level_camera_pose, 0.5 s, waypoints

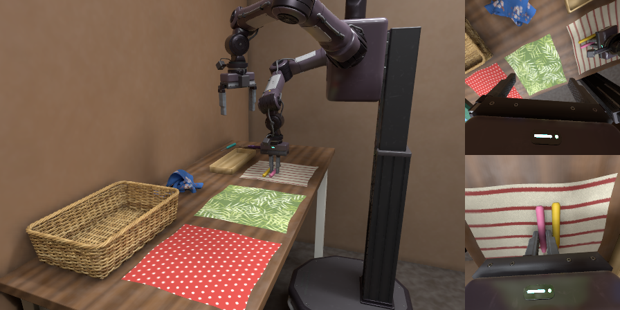R 166 473 1343, 1 100 0, -92 1 40, 14. L 15 177 1132, 0 100 0, 81 0 59, 110. Base. Camera 489, -1 29 96, 100 3 0
R541618586501600500408501540014 L504544533500600500581500559110 B500500500

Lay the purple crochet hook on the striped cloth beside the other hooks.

R541618586500600500408500540029
